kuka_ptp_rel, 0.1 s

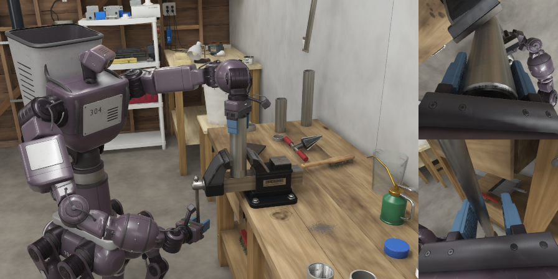R joints 49 22 -51 60 -40 50 -108, 619 47 756, -1 99 -12, 100 1 0, 38. L joints 101 48 -67 74 94 -99 49, 732 136 1134, 0 0 -100, 0 -100 0, 60. Torso joints 202. Camera 1456 -1026 1613, -55 75 -36, 81 58 -3

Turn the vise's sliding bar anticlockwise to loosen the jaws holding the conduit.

R: GRIP(0.0)
L: GRIP(49.6)
